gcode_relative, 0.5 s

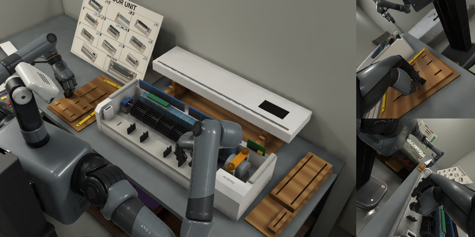R 309 -342 225, 2 7 -100, 11 99 8, 15, tips 16 31 123, 25 63 125, 6 62 124, -13 40 67. L 511 395 54, -1 -12 -99, 24 96 -12, 0, tips 17 -37 123, 24 -54 125, 6 -53 124, -13 -40 66. Base. Camera -378 -718 1165, 62 37 -69, 51 -86 0

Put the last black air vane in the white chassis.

T1 G91 G1 X0.0 Y0.0 Z0.0 A0.0 B0.0 C0.0 S15.3
T2 G91 G1 X-1.2 Y-7.1 Z31.7 A0.0 B0.0 C0.0 S0.0
T2 M100 (thumb) 1.6 -12.5 -5.4
T2 M100 (index) -0.6 5.6 -2.7
T2 M100 (middle) 0.0 4.7 -2.6
T2 M100 (ring) -0.1 -0.1 -4.2
